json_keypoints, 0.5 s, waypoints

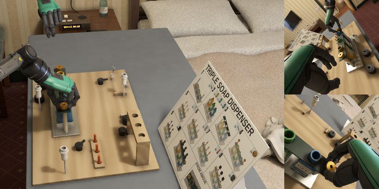R 499 -95 130, 0 1 -100, 99 10 0, 17, tips 16 31 124, 24 61 126, 6 64 125, -10 41 58, -21 40 53. L 476 278 203, 13 -28 -95, -15 94 -30, 28, tips 15 -25 124, 24 -68 125, 7 -68 125, -10 -40 66, -21 -39 60. Base. Camera 482 -1174 902, 20 80 -56, 98 -22 4
{"right": {"points": [498.5, -96.0, 250.4, 480.5, -96.9, 130.4, 517.1, -93.1, 130.5], "thumb": [15.9, 30.8, 123.9], "index": [23.7, 61.2, 125.6], "middle": [6.1, 64.2, 125.4], "ring": [-9.6, 40.7, 58.3], "little": [-21.1, 39.8, 53.1]}, "left": {"points": [460.7, 311.6, 317.7, 472.2, 300.8, 196.3, 479.3, 255.5, 210.5], "thumb": [14.9, -25.0, 124.0], "index": [24.2, -67.9, 125.5], "middle": [6.6, -68.0, 125.3], "ring": [-9.9, -40.1, 66.1], "little": [-21.0, -38.7, 59.6]}, "base": [0.0, 0.0, 0.000]}

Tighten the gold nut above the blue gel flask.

{"right": {"points": [500.0, -94.9, 249.9, 494.1, -86.2, 129.8, 507.4, -103.3, 129.9], "thumb": [17.1, 41.4, 120.9], "index": [22.2, 54.8, 123.9], "middle": [5.8, 55.5, 121.7], "ring": [-9.7, 41.5, 57.0], "little": [-21.0, 40.6, 51.8]}, "left": {"points": [460.7, 311.7, 317.6, 472.3, 300.8, 196.2, 479.3, 255.7, 210.4], "thumb": [15.0, -24.8, 124.0], "middle": [6.6, -68.1, 125.3], "ring": [-9.9, -40.1, 65.8], "little": [-20.7, -38.7, 59.7]}, "base": [-0.1, 0.0, 0.000]}
